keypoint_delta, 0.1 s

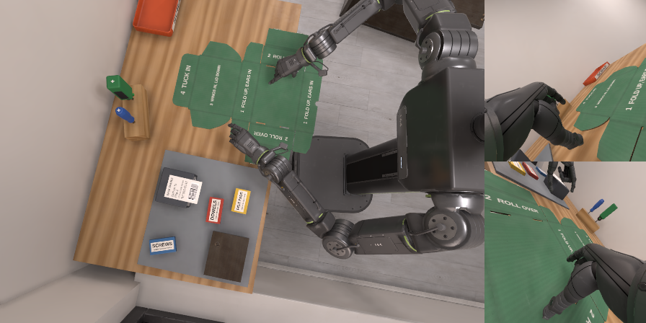R 170 1008 446, -10 99 0, -94 -10 -33, 60, tips 13 -10 103, 13 87 104, 5 37 63, -8 33 56, -18 33 50. L -2 946 222, -45 79 41, 58 61 -54, 41, tips 13 -2 104, 13 -76 105, 5 -37 63, -8 -34 55, -18 -32 50. Base. Camera 1865, 2 99 13, 100 -2 0

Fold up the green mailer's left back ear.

R505503477520496506517508489t501500500i501502500m500500500r500500500l500500500 L500500500497497502503503498t500500500i500500500m500500500r499500500l500500500 B500500500
